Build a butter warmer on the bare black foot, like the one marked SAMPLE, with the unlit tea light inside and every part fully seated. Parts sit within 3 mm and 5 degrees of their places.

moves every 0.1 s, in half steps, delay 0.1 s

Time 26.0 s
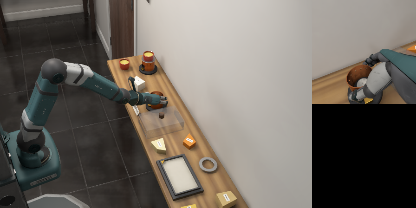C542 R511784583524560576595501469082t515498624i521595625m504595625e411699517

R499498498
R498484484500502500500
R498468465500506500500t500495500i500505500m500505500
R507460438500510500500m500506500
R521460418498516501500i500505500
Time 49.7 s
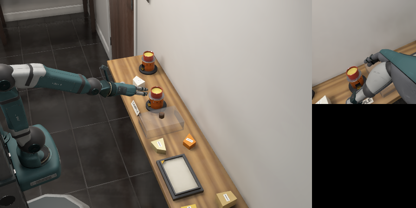C542 R483755566528556578594501466096t515488623i522606624m504606625e370691495

hold
hold
hold
hold
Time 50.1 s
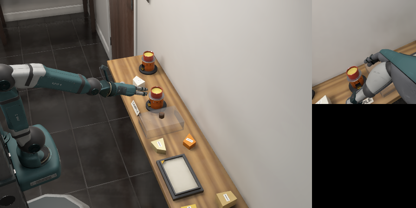C542 R483755566528556578594501466096t515488623i522606624m504606625e370691495

hold
hold
hold
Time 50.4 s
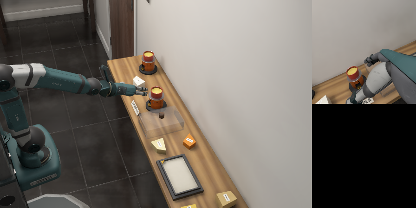C542 R483755566528556578594501466096t515488623i522606624m504606625e370691495

hold
hold
hold
hold
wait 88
done
